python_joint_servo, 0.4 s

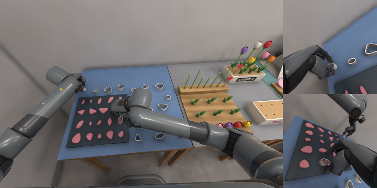R joints 30 28 -62 118 30 -64 17, 420 95 56, 0 2 -100, 47 88 2, 19, tips 16 22 123, 26 71 125, 6 44 75, -13 40 66. L joints 18 47 -25 96 26 -63 42, 626 339 50, 0 0 -100, -98 -18 0, 7, tips 16 -30 123, 25 -63 124, 6 -44 68, -13 -41 60. Torso joints 670. Base. Head -2 52. Camera 125 -2 617, 61 -2 -79, -3 -100 0
right.servo_j([0.531, 0.496, -1.087, 2.054, 0.528, -1.122, 0.305])
right.gripper.move(0.019)
right.move_thumb(0.016, 0.022, 0.123)
right.move_index(0.026, 0.071, 0.125)
right.move_middle(0.006, 0.044, 0.075)
right.move_ring(-0.013, 0.040, 0.066)
left.servo_j([0.310, 0.819, -0.438, 1.679, 0.455, -1.100, 0.739])
left.gripper.move(0.007)
left.move_thumb(0.016, -0.030, 0.123)
left.move_index(0.025, -0.063, 0.124)
left.move_middle(0.006, -0.044, 0.068)
left.move_ring(-0.013, -0.041, 0.060)
torso.move(0.670)
base.move(0.000, 0.000, 0.000)
head.move(-0.030, 0.909)

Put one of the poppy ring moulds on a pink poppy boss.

right.servo_j([0.509, 0.636, -0.970, 2.115, 0.637, -1.124, 0.268])
right.move_thumb(0.017, 0.022, 0.123)
right.move_middle(0.006, 0.044, 0.074)
left.servo_j([0.291, 0.777, -0.500, 1.854, 0.336, -1.260, 0.902])
left.gripper.move(0.000)
left.move_thumb(0.018, -0.037, 0.121)
left.move_index(0.024, -0.058, 0.123)
left.move_middle(0.006, -0.044, 0.066)
left.move_ring(-0.013, -0.042, 0.059)
head.move(-0.033, 0.908)
